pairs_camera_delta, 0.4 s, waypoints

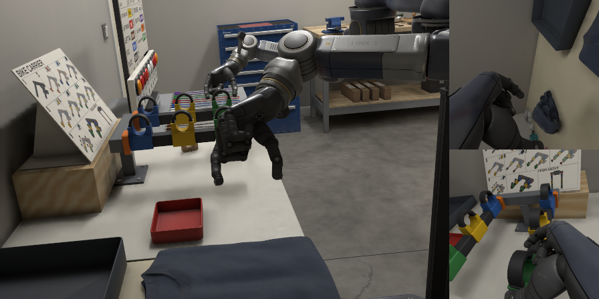R -13 -179 1530, 9 85 -52, -100 10 -1, 50, tips 15 3 124, 15 91 126, 6 44 74, -10 41 64, -22 40 57. L 34 37 704, 9 86 -50, 100 -9 3, 49, tips 15 -3 124, 15 -90 126, 6 -44 74, -10 -40 66, -21 -39 60. Base. Camera 560, -8 -94 -34

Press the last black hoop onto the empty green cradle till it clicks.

R: position x=-2 y=-28 z=+11 grip=-1 thumb thumb_x=+0 thumb_y=+0 thumb_z=+0 index index_x=+0 index_y=+0 index_z=+0 middle middle_x=+0 middle_y=+0 middle_z=+0 ring ring_x=+0 ring_y=-1 ring_z=+1 little little_x=+1 little_y=-1 little_z=+2 | L: position x=+0 y=+0 z=+0 thumb thumb_x=+0 thumb_y=+1 thumb_z=+0 index index_x=+0 index_y=+0 index_z=+0 middle middle_x=+0 middle_y=+0 middle_z=+0 ring ring_x=+0 ring_y=+0 ring_z=+0 little little_x=+0 little_y=+0 little_z=+0 | base forward=+0 left=+0 turn_left=+0.0
